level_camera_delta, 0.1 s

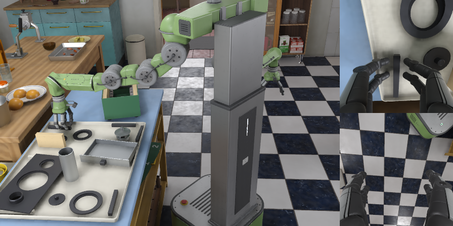R 579 1031 2038, 0 100 0, -100 0 -1, 126, tips 18 -74 147, 18 74 147, -18 74 147, -18 -74 147. L -596 947 1604, 1 100 0, -18 0 -98, 29, tips 19 23 146, 18 -22 146, -18 -23 147, -18 23 146. Base. Camera 1756, -3 49 87, 100 5 0

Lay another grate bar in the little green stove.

R500500500500500500500i500500500m500500500r500500500 L500505500500500500500i500500500m500500500r500500500 B500500500
